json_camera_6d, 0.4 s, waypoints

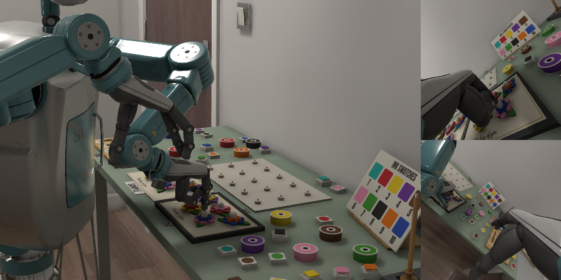R -99 23 1037, 0 96 27, 91 -11 40, 96, tips 15 -12 123, 21 106 124, 4 106 125. L -16 144 1406, 28 85 44, -78 47 -41, 0, tips 21 -44 80, 17 -48 124, 6 -44 74. Base. Camera 564, 0 -96 -27
{"right": {"position": [-0.099, 0.023, 1.037], "rotation": [-0.411, -0.246, 0.878, 0.912, -0.111, 0.396], "gripper": 0.096, "thumb": [0.015, -0.012, 0.123], "index": [0.021, 0.106, 0.124], "middle": [0.004, 0.106, 0.125]}, "left": {"position": [-0.016, 0.144, 1.406], "rotation": [0.561, 0.227, -0.796, -0.779, 0.471, -0.414], "gripper": 0.000, "thumb": [0.021, -0.044, 0.080], "index": [0.017, -0.048, 0.124], "middle": [0.006, -0.044, 0.074]}, "base": [0.000, 0.000, 0.000]}

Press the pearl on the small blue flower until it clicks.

{"right": {"position": [-0.099, 0.023, 1.037], "rotation": [-0.411, -0.246, 0.878, 0.912, -0.111, 0.396], "gripper": 0.096, "thumb": [0.015, -0.012, 0.123], "index": [0.021, 0.106, 0.124], "middle": [0.004, 0.106, 0.125]}, "left": {"position": [-0.017, 0.158, 1.409], "rotation": [0.559, 0.227, -0.797, -0.780, 0.469, -0.414], "gripper": 0.000, "thumb": [0.022, -0.044, 0.080], "index": [0.017, -0.047, 0.124], "middle": [0.006, -0.044, 0.074]}, "base": [0.000, 0.000, 0.000]}
